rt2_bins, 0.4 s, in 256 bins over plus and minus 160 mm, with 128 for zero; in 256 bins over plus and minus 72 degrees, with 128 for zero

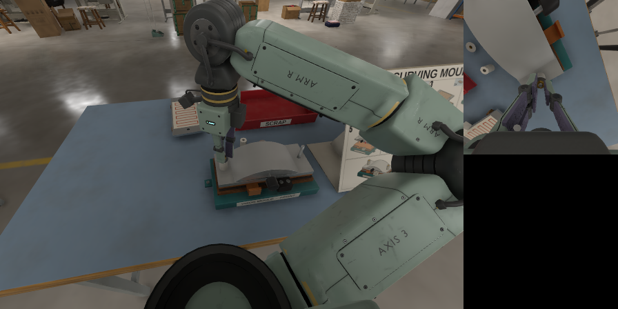R 520 -42 972, 0 0 -100, -85 52 0, 12. Base. Head -10 48. Camera 234 -14 1285, 66 -12 -74, -17 -98 0

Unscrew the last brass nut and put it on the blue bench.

0 128 128 128 128 127 218 238 128 128 128 128 128
